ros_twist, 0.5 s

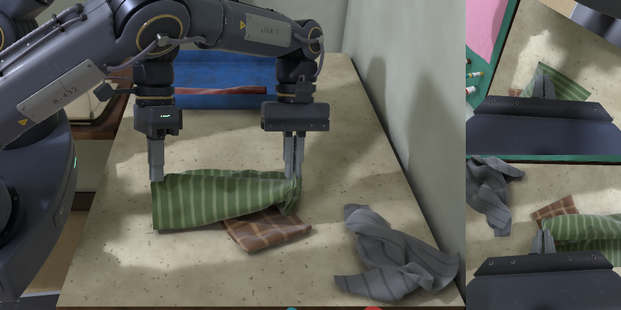R 579 -63 92, -6 -43 -90, -100 3 5, 3. L 340 -44 92, -5 -43 -90, -34 85 -39, 2. Base. Camera 398 -712 611, 9 80 -59, 99 -11 0

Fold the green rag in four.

right_twist: {linear: {x: 0.005, y: 0.054, z: -0.020}, angular: {x: -0.23, y: 0.04, z: -0.01}}
right_gripper: {position: 0.003}
left_twist: {linear: {x: 0.006, y: 0.053, z: -0.019}, angular: {x: -0.22, y: 0.03, z: 0.01}}
left_gripper: {position: 0.003}
cmd_vel: {linear: {x: 0.000, y: 0.000}, angular: {z: 0.000}}
